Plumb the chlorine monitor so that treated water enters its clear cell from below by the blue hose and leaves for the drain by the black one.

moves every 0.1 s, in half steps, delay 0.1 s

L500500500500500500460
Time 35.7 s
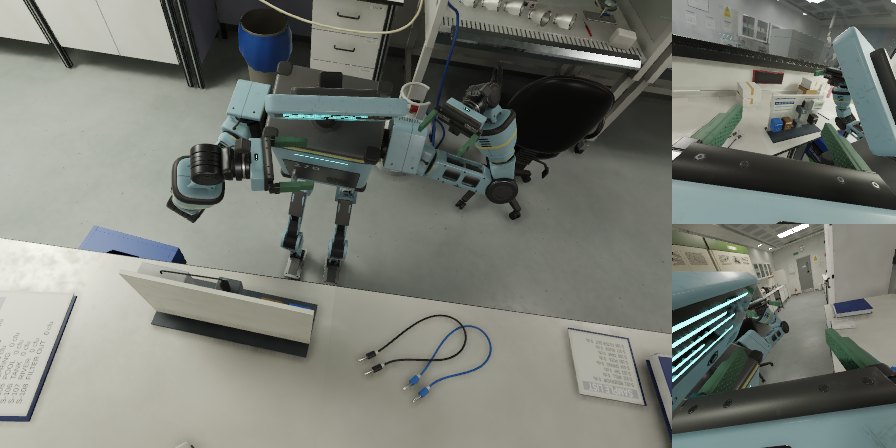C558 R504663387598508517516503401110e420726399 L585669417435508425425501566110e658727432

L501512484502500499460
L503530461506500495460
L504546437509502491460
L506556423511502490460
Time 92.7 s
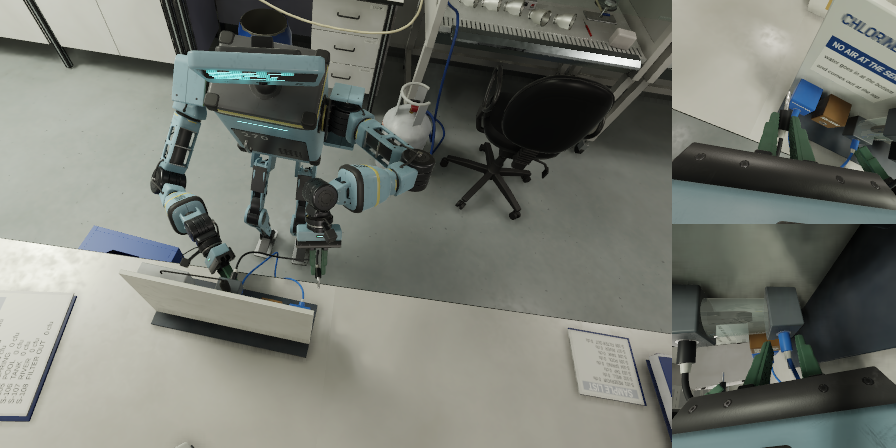C558 R457764348557529423463593507032e382773449 L513730349505580440400500492015e578699418

Re503498496
hold
hold
hold
R498500501500500500468
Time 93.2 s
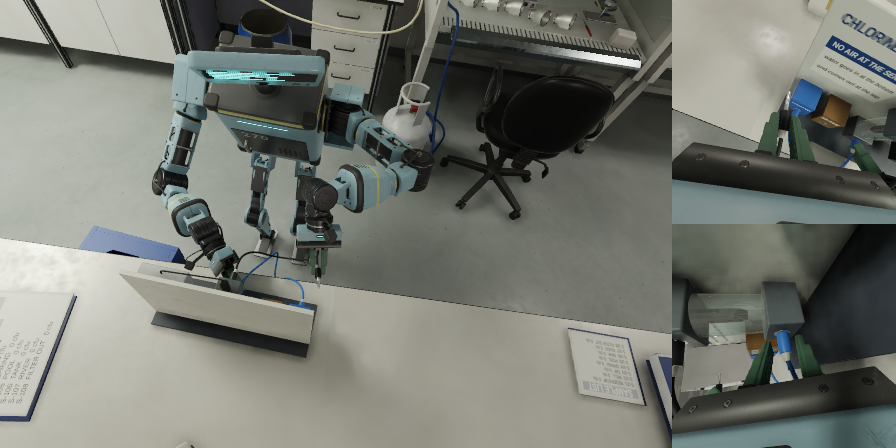C558 R459765347557529423463593507032e383773447 L513730349505580440400500492015e578699418

R498502501
hold
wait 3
R500500496
R497500490
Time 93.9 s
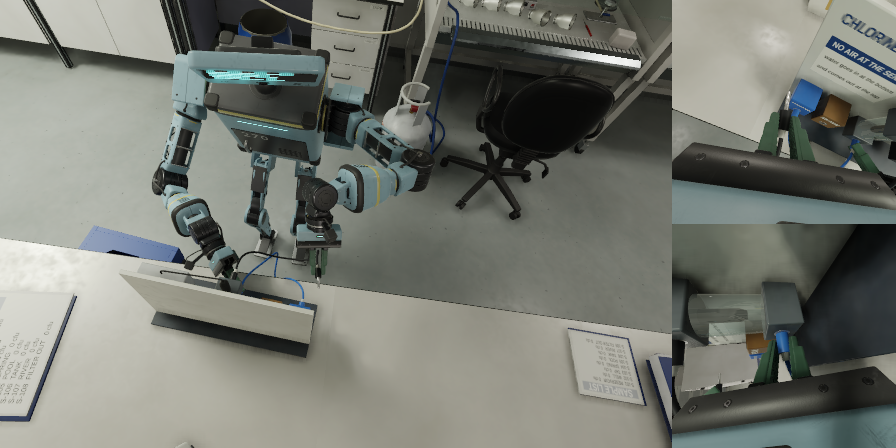C558 R458765347557528423463593507015e383773448 L513730349505580440400500492015e578699418

R497500486
R497500481500500500500
hold
hold
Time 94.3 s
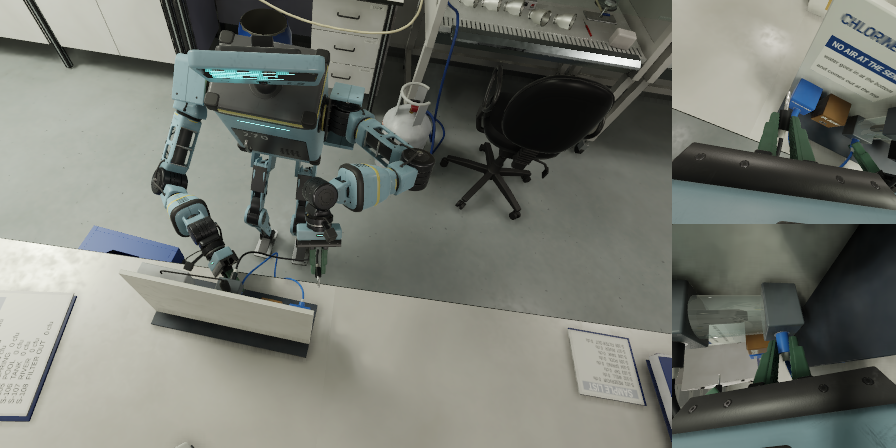C558 R458765347557529423463593507015e383772447 L513730350505580440400500492015e578699418

R498500487
R498500492
R499500494
hold
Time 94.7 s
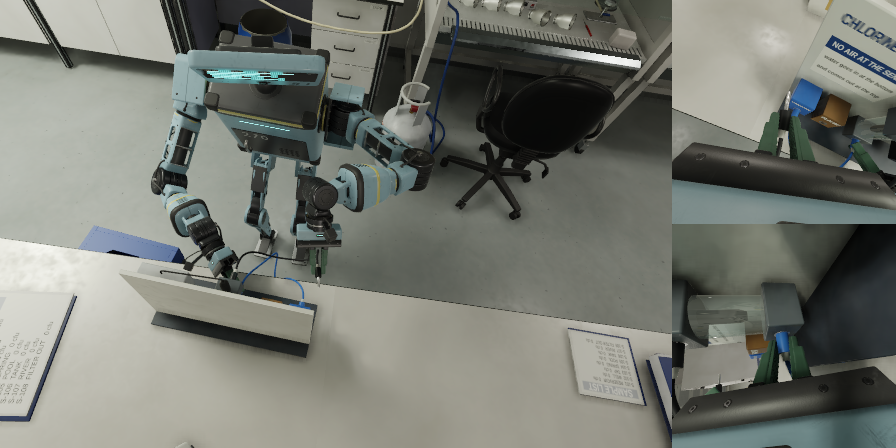C558 R458765347557529423463593507015e383772447 L513730349504580440400500492015e578699418

hold
R500500496500502500516
R500500500
hold
R497498504
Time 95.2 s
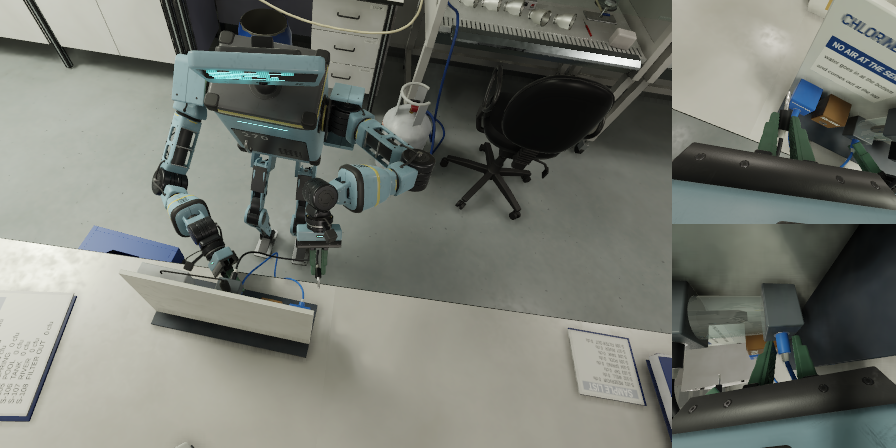C558 R458766347557529423463593507031e383773447 L513730349505580440400500492015e578699418

R479490515
R456480529
R441470543500498504500
R433464554500498509500e427482528 L504498503
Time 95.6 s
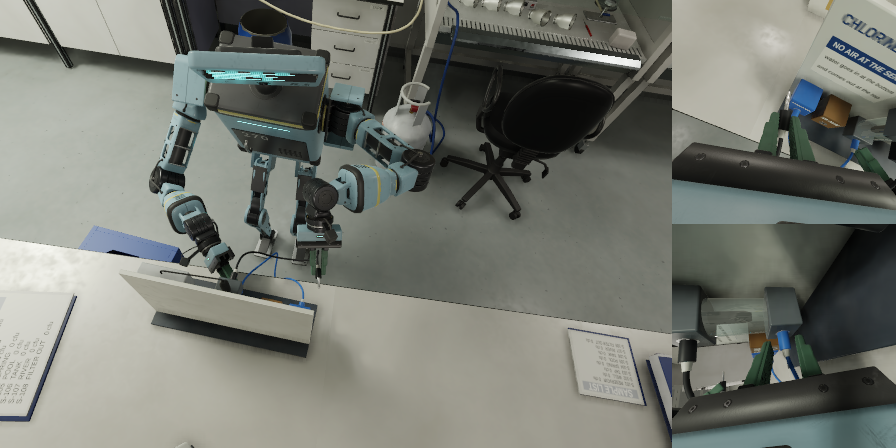C558 R453763350556529423463593507031e379773450 L513730349504580440400500493015e578699418

R430460560501498515500e421472529 L525488510500502500500
R430458565502496521500e420462527 L543476519500504500500
R425460565504496525500e418452528 L521468532500506500500
R419464561504496530500e420444532 L481468543500508500500
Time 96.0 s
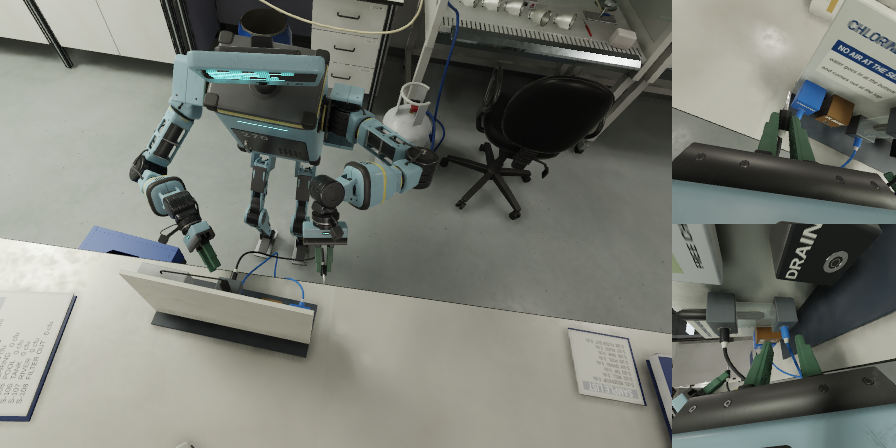C558 R438755363554536424453588507031e362768457 L518728351503580440400500494015e582699422

R412470556503496532500e423438534 L436480537500508500500
R407476551505494536500 L405492525500508500500
R407480547506494538500 L395500519502506499500
R409480546506494538500 L395500517502506499500
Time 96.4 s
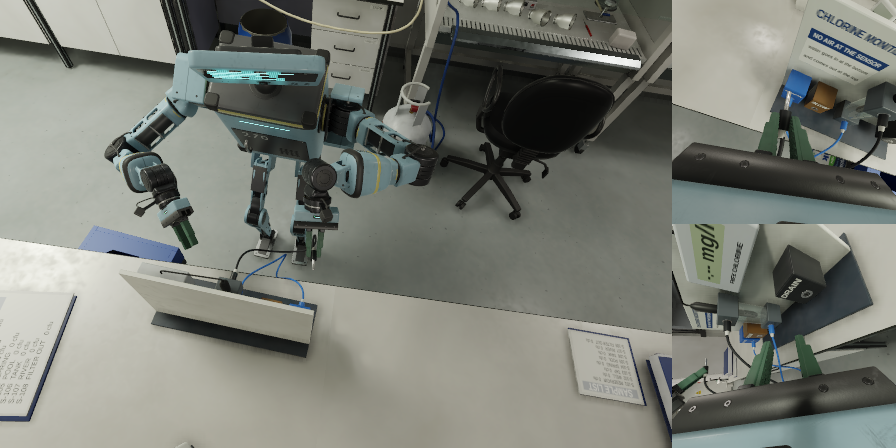C558 R419748376546550427433574508031e345755465 L506723359500580440400500500015e577695419

R409482546506494538500 L395500517500506500500e420478466
R408480544503496537500 L394500520498506501500e418478472
R408480544503496537500 L394500520e416482475
R408482544506496538500 L395502519500504500500
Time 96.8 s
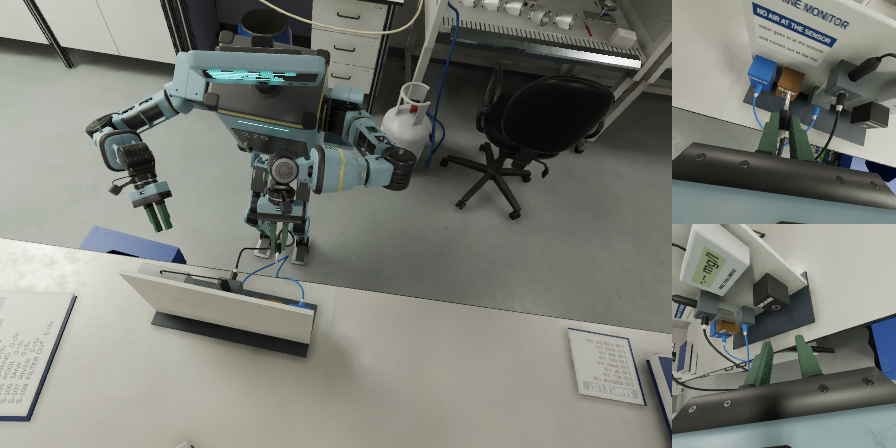C558 R399744386533563430415552506031e334742475 L483723363498580440400500504015e559691411

R410482543506496538500 L395500519500506500500
R408478544503494537500 L395500519501506502500
R409478546505494536500 L395506517500506500500
R411480545505496536500 L395516515500508500500
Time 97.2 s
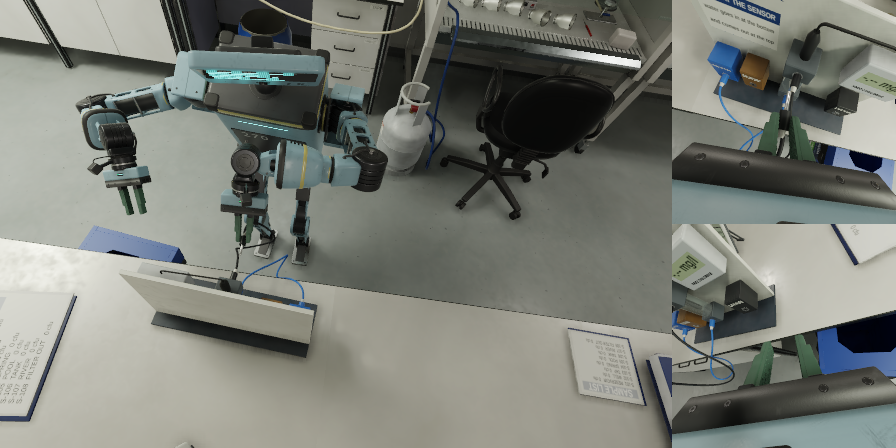C558 R379740396516572433403526504031e327732488 L460723368495580440400500508015e539689408

R421482538503498532500 L403536508
R438486529504498525500 L413554501498506501500
R465492515503498514500 L425572493498508501500e436534498
L437584487e447542498
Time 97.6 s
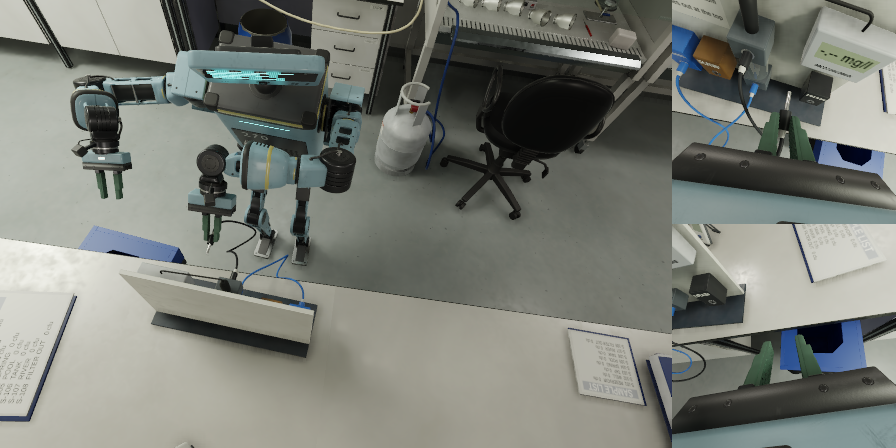C558 R362736405501576436400502501031e324724500 L438731370493580441401501512015e519692407

L447590484501506502500e456548498
L452590484498506501500
L458580488498506501500
L466564490
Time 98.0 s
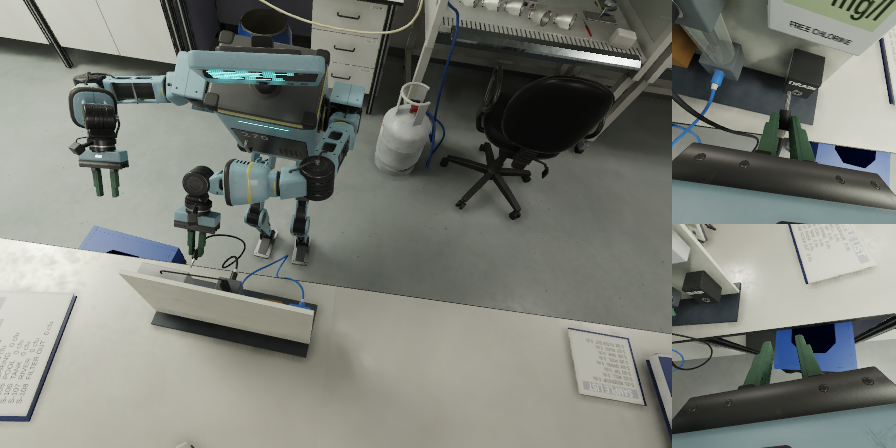C558 R360735405499577436400500501031e324723501 L425750367490580441401500517015e508702407

L483536493
L496512497
hold
hold
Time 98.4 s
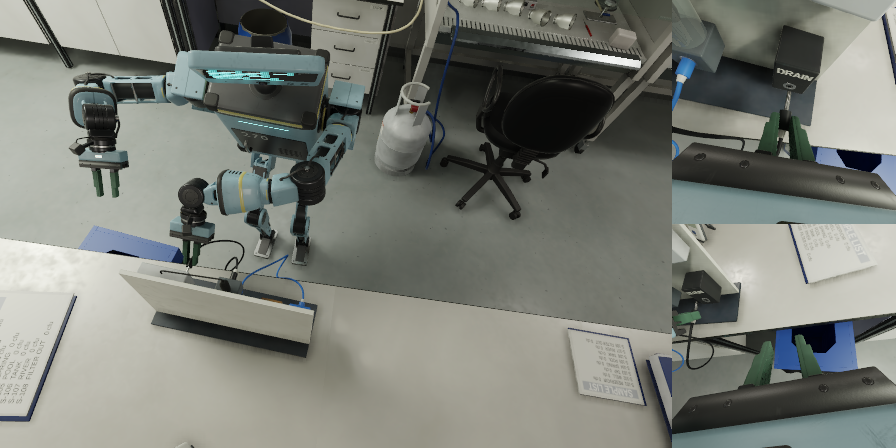C558 R360735405499577436400500501031e324723501 L421759366489580441402500518015e503708408

hold
hold
hold
L499518494
L496534488
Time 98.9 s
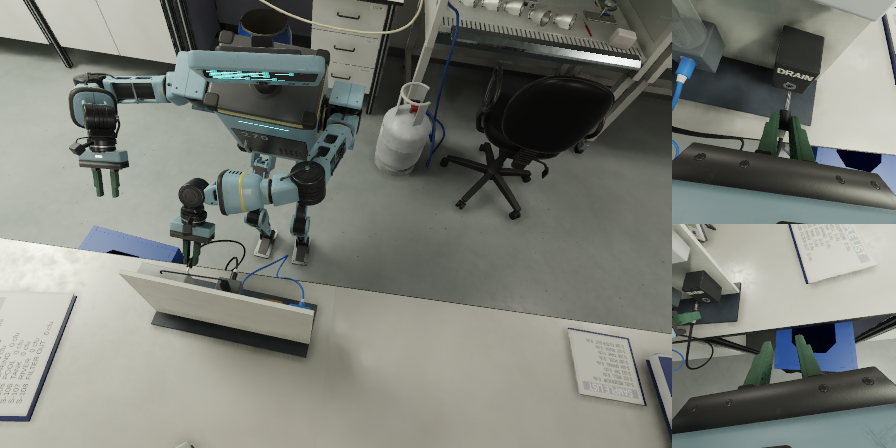C558 R360735405499577436400500501031e324723501 L421759366489580441402500518015e503708407

L495532485
L496516484500498500500
L498506483
L498502483
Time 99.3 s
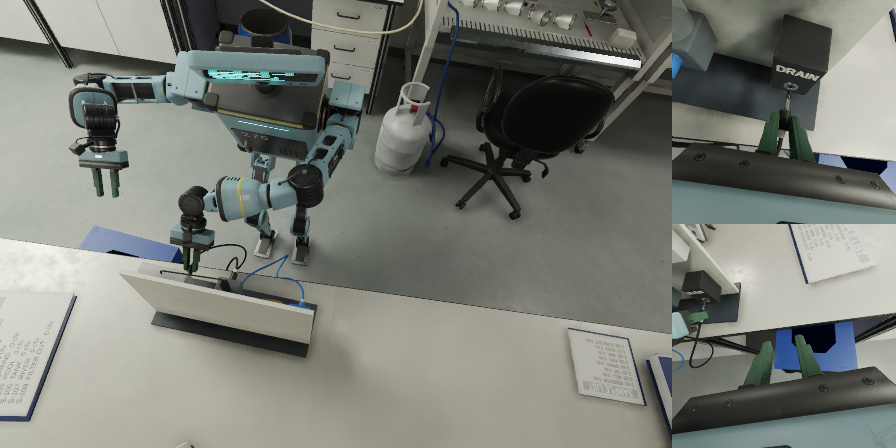C558 R360735405499577436400500501031e324723501 L420765363489580441402500518015e502711408

L497500486
L496500488
L499498489500500500500
hold
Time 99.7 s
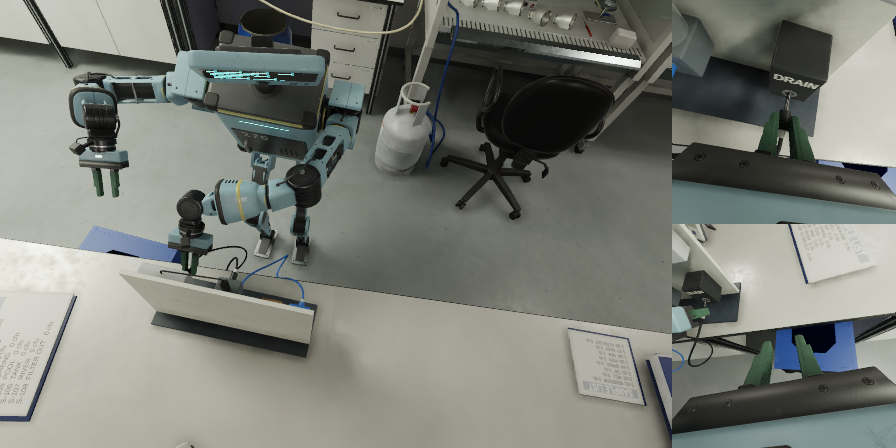C558 R360735405499577436400500501031e324723501 L419765360489580441402500518015e500712408

hold
hold
hold
L499498489
L499498480
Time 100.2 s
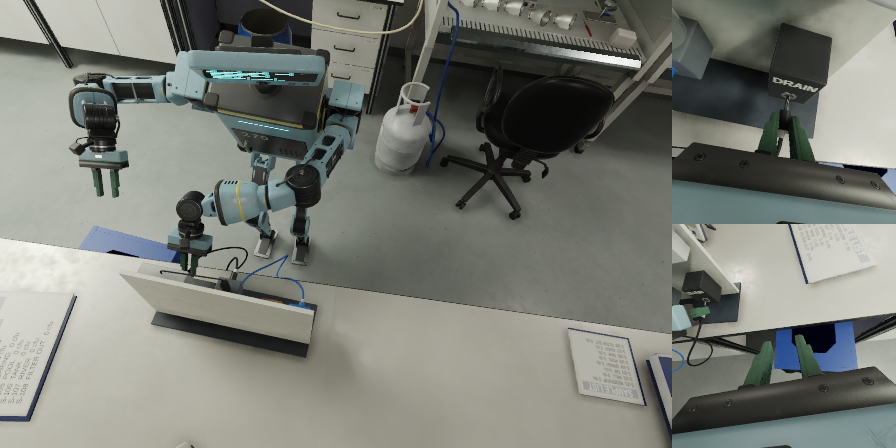C558 R360735405499577436400500501031e324723501 L419765359489580441402500518015e500712408

L498500479
L498500474
L496500475
L496500470
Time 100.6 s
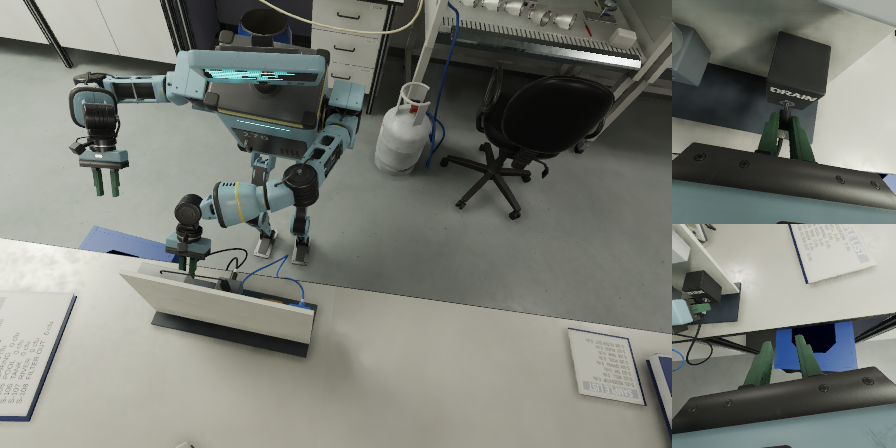C558 R361735406499577436400500501031e324723501 L418765356490581442402500518015e498713409

L496500466
L496500466
hold
hold
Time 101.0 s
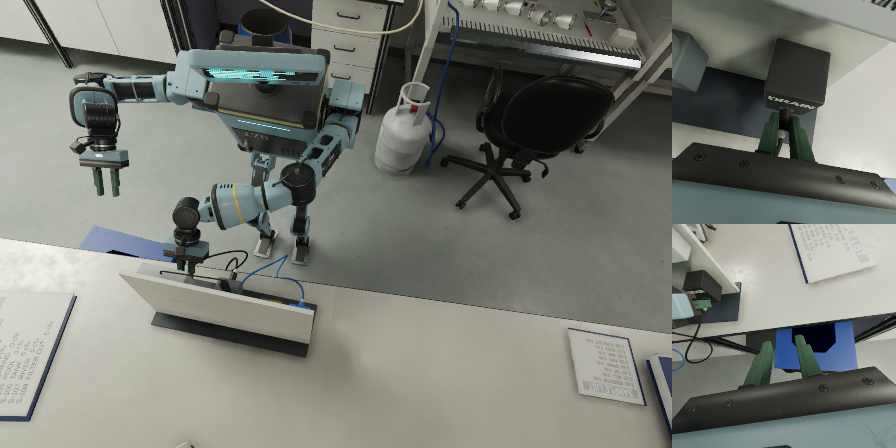C558 R360735406499577436400500501031e324723501 L418765354490581443402500518015e496714410

L502500490
L502500495
hold
hold
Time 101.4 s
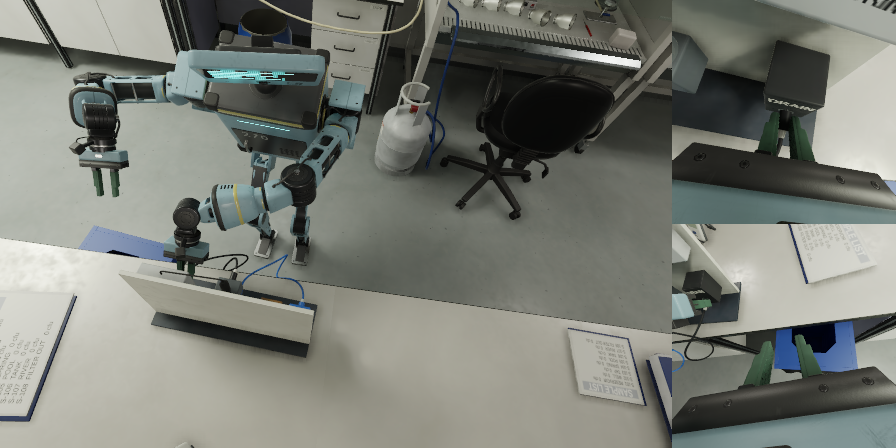C558 R360735405499577436400500501031e324723501 L418765353489581442402500518015e497714410

hold
hold
hold
hold
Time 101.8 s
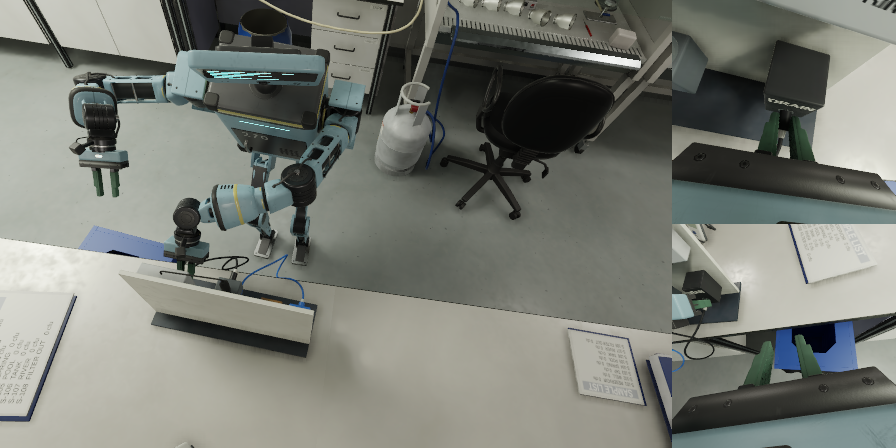C558 R360735405499577436400500501031e324723501 L418765353489581442402500518015e497714410

hold
L503498496
hold
hold
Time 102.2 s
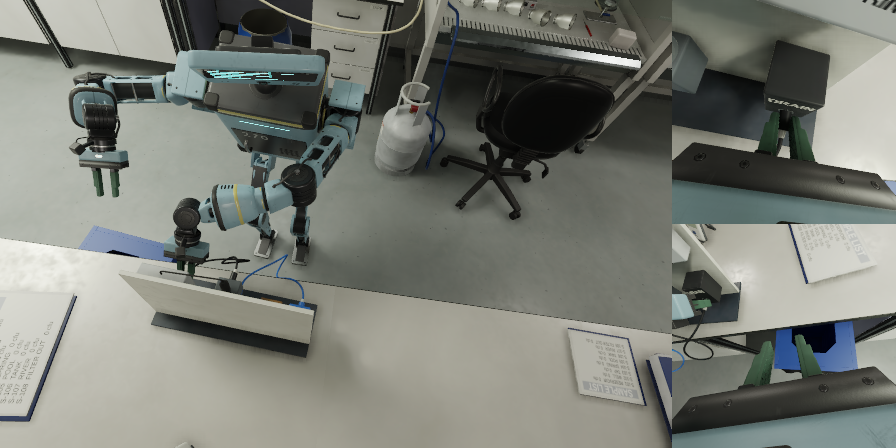C558 R360735405499577436400500501031e324723501 L418765353489581442402500518015e497714409

hold
hold
hold
L502498499
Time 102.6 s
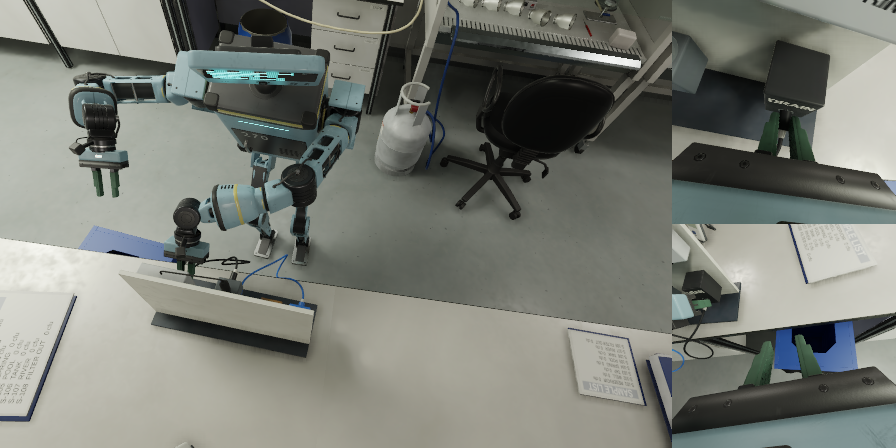C558 R360735405499577436400500501031e324723501 L418765353489581442402500518015e497714409

L502498504
hold
hold
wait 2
L502498504500498500535
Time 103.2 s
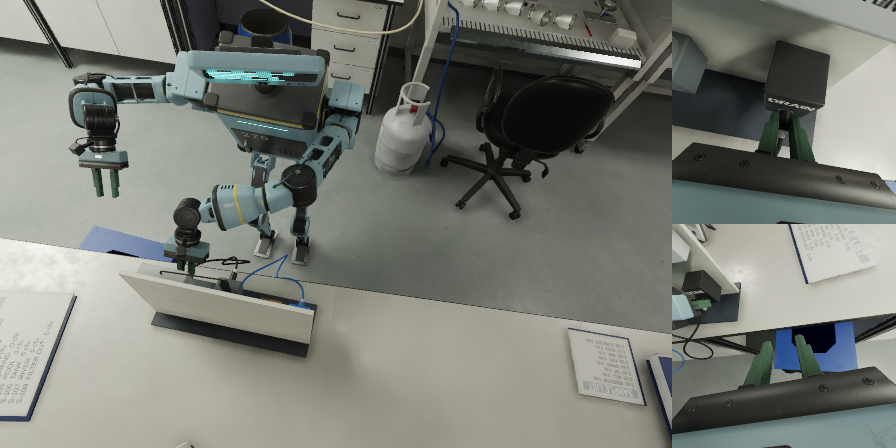C558 R360735405499577436400500501031e324723501 L418765353489580441402500518015e497714409

hold
hold
hold
hold
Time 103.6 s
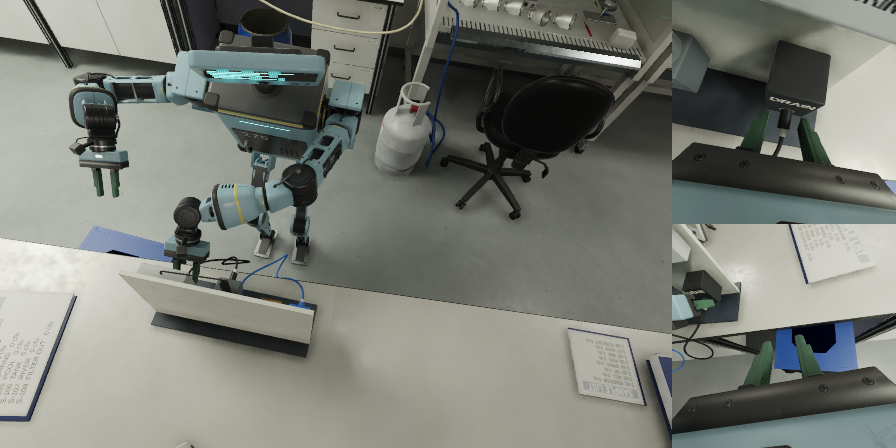C558 R361735405499577436400500501031e324723501 L418765354489580441401500517050e498713409

hold
L502488508
L505466522
L506446533
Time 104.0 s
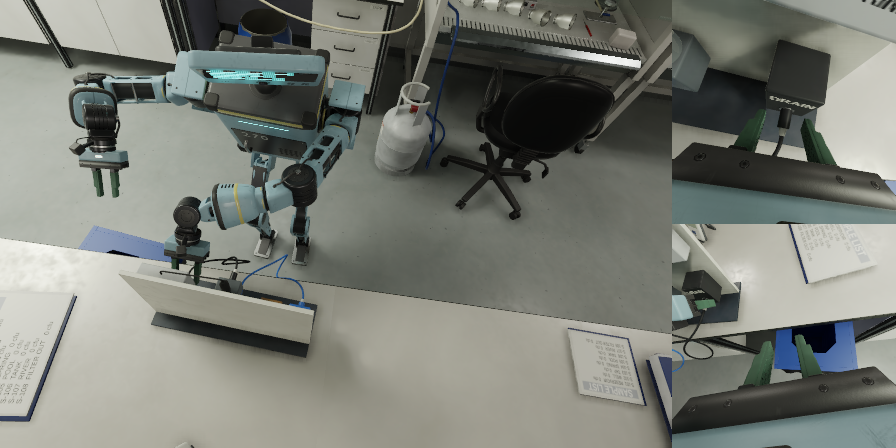C558 R360735405499577436400500501031e324723501 L418763355490580441401500517050e499711409

L506432539
L507422541
L507418541
L507414541
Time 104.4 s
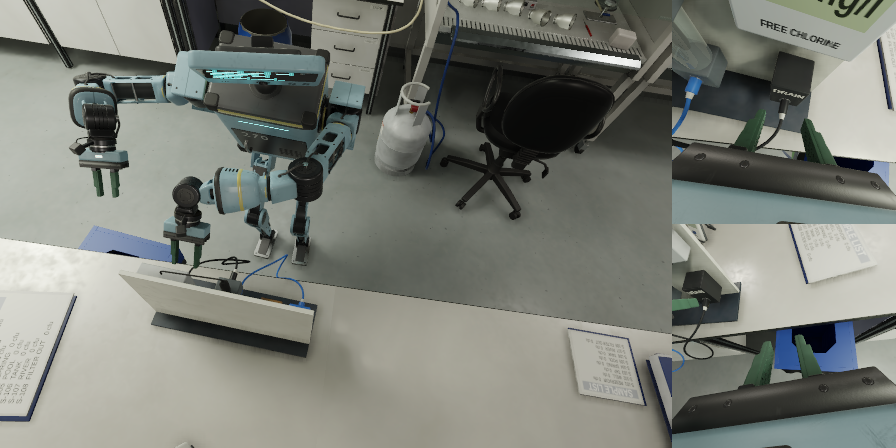C558 R360735405499577436400500501031e324723501 L420749362489580441401500517050e502704409

L508412538499502498500e508444512
L507420537e506450512
L505434531e502460513
L504456521
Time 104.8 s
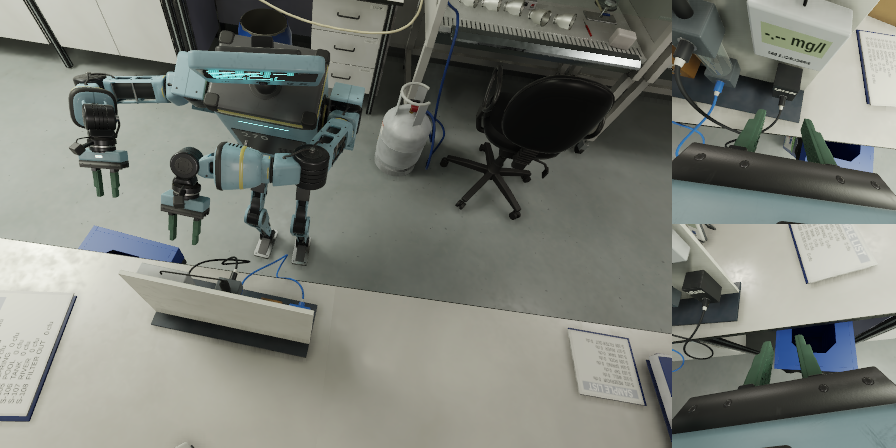C558 R360735405499577436400500501031e324723501 L421731371489580441402500518050e504693411

L502480508
hold
L499500498
hold
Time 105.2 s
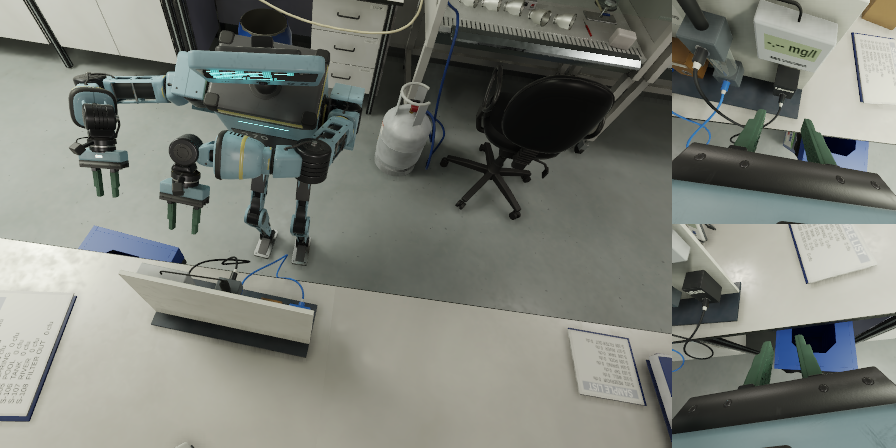C558 R360735405499577436400500501031e324723501 L422725374489580441402500518050e505689412

hold
hold
hold
hold
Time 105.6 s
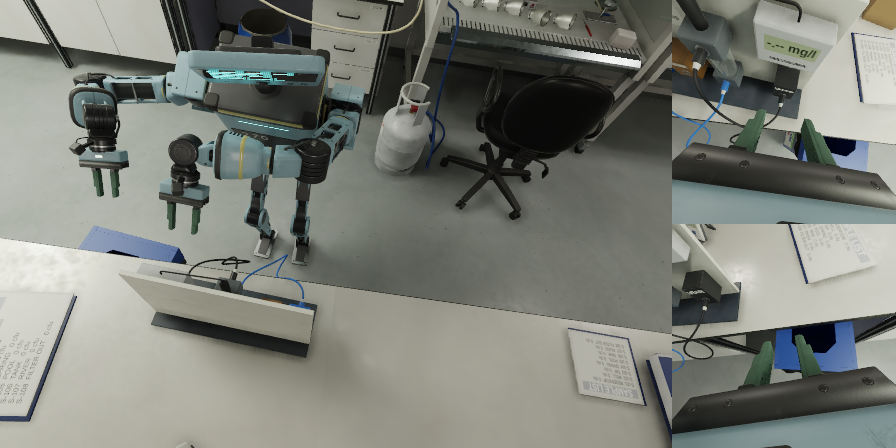C558 R360735405499577436400500501031e324723501 L422725374490580441402500518050e504689412

hold
hold
hold
hold
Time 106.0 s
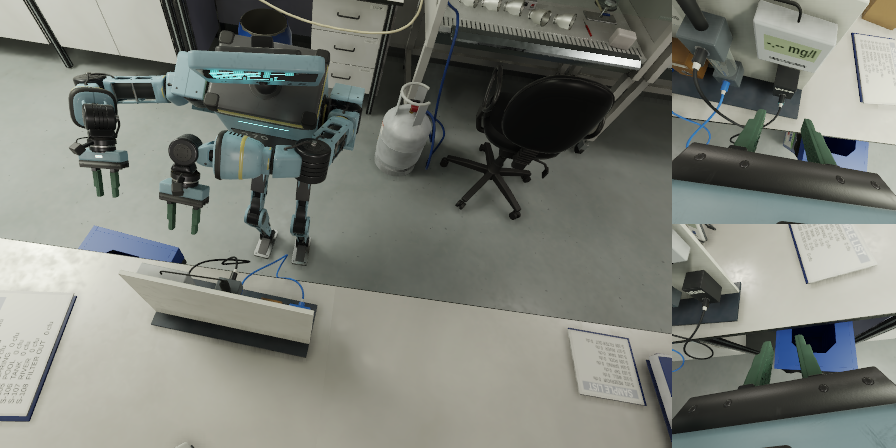C558 R360735405499577436400500501031e324723501 L422725373490580441402500518050e504689412

done
